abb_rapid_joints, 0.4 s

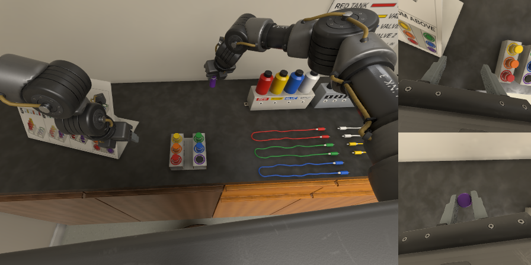R joints 91 16 -108 66 -49 -11 -50, 748 -148 135, 50 12 -86, 18 -98 -4, 26. L joints 104 30 -118 133 -67 -25 1, 458 201 147, 34 -6 -94, -15 -99 0, 70. Torso joints 916. Base. Head -7 56. Camera 121 -9 644, 55 -7 -83, -12 -99 0
T_ROB_R: MoveAbsJ [91.0,16.3,-108.5,65.7,-48.8,-10.6,-49.6], vmax, fine, tool0;
T_ROB_R: g_MoveTo 26.2;
T_ROB_L: MoveAbsJ [103.9,30.0,-117.7,133.2,-66.7,-24.7,0.7], vmax, fine, tool0;
T_ROB_L: g_MoveTo 69.7;
Set_torso [915.6];
Set_base [0.0,0.0,0.0];
Set_head [-6.9,56.1];

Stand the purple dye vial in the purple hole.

T_ROB_R: MoveAbsJ [90.7,25.0,-105.3,92.9,-50.6,-19.5,-41.6], vmax, fine, tool0;
T_ROB_R: g_MoveTo 14.2;
